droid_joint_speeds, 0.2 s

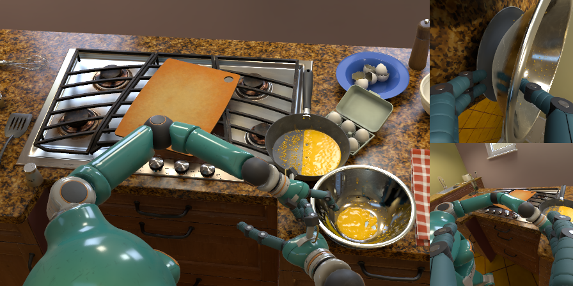R joints 62 54 31 123 -59 87 -78, 346 -177 346, 16 96 -23, 96 -21 -19, 126, tips 0 -75 146, 12 74 147, -12 74 147. L joints 96 40 -67 97 -127 52 41, 601 -93 54, 54 -55 -64, 44 -46 77, 43, tips 0 31 145, 12 -29 147, -12 -30 146. Torso joints 431. Camera -196 -756 1438, 39 56 -73, 78 -62 -6

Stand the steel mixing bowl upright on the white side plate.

[0.00, 0.00, 0.00, 0.00, 0.00, 0.00, 0.00, 0.00, 0.000, 0.000, 0.000, 0.000, 0.000, 0.000, 0.000, 0.000, 0.000, 0.08, -0.01, 0.00, -0.05, 0.19, 0.09, -0.09, 0.59, 0.000, 0.000, 0.000, 0.000, 0.000, 0.000, 0.000, 0.000, 0.000, 0.000]
